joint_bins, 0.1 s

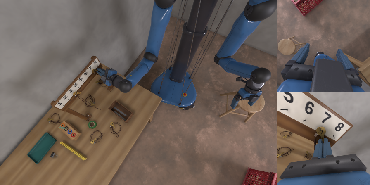R joints 12 19 98 -83 -101 -156, 450 -520 357, -33 -93 -19, -75 13 65, 7. L joints 25 -4 140 0 -113 0, 394 362 256, 35 16 -92, 42 -91 0, 94. Torso joints 760. Base. Camera 788 -95 1102, -33 -18 -93, -30 95 -8

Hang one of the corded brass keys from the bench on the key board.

128 128 128 128 128 128 0 128 128 128 128 128 128 255 128 128 128 128
